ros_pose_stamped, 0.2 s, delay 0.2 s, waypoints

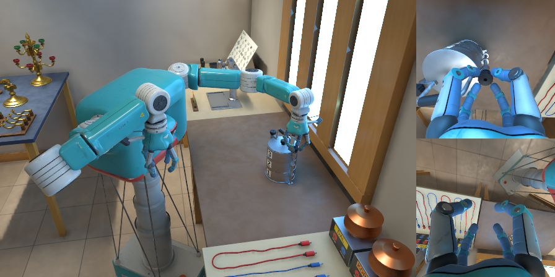R 315 -300 1161, 0 0 -100, 0 100 0, 55, tips 0 -39 123, 29 0 123, 0 29 123, -29 0 123. L 591 229 974, 0 1 -100, 99 -13 0, 30, tips 0 21 123, 22 0 123, 0 -22 123, -22 0 123. Base. Camera 798 -953 1761, -38 75 -54, 90 43 -3
right_pose: {position: {x: 0.3146, y: -0.3002, z: 1.1614}, orientation: {x: 0.000, y: -1.000, z: -0.002, w: 0.001}}
right_gripper: {position: 0.0554}
right_thumb: {thumb_x: 0.0000, thumb_y: -0.0394, thumb_z: 0.1231}
right_index: {index_x: 0.0295, index_y: 0.0000, index_z: 0.1233}
right_middle: {middle_x: 0.0000, middle_y: 0.0295, middle_z: 0.1233}
right_ring: {ring_x: -0.0295, ring_y: 0.0000, ring_z: 0.1233}
left_pose: {position: {x: 0.5911, y: 0.2290, z: 0.9738}, orientation: {x: -0.750, y: -0.661, z: -0.001, w: 0.002}}
left_gripper: {position: 0.0296}
left_thumb: {thumb_x: 0.0000, thumb_y: 0.0213, thumb_z: 0.1227}
left_index: {index_x: 0.0215, index_y: 0.0000, index_z: 0.1225}
left_middle: {middle_x: 0.0000, middle_y: -0.0217, middle_z: 0.1229}
left_ring: {ring_x: -0.0217, ring_y: 0.0000, ring_z: 0.1225}
base: {forward: 0.0000, left: 0.0000, turn_left: 0.000}

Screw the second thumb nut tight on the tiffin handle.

right_pose: {position: {x: 0.3155, y: -0.2982, z: 1.1610}, orientation: {x: 0.000, y: -1.000, z: 0.000, w: 0.001}}
right_gripper: {position: 0.0185}
right_thumb: {thumb_x: 0.0000, thumb_y: -0.0195, thumb_z: 0.1231}
right_index: {index_x: 0.0098, index_y: 0.0000, index_z: 0.1235}
right_middle: {middle_x: 0.0000, middle_y: 0.0098, middle_z: 0.1235}
right_ring: {ring_x: -0.0098, ring_y: 0.0000, ring_z: 0.1235}
left_pose: {position: {x: 0.5920, y: 0.2285, z: 0.9852}, orientation: {x: -0.666, y: -0.746, z: -0.001, w: 0.002}}
left_gripper: {position: 0.0035}
left_thumb: {thumb_x: 0.0000, thumb_y: 0.0066, thumb_z: 0.1207}
left_index: {index_x: 0.0055, index_y: 0.0000, index_z: 0.1198}
left_middle: {middle_x: 0.0000, middle_y: -0.0040, middle_z: 0.1191}
left_ring: {ring_x: -0.0054, ring_y: 0.0000, ring_z: 0.1198}
base: {forward: 0.0012, left: 0.0000, turn_left: 0.000}
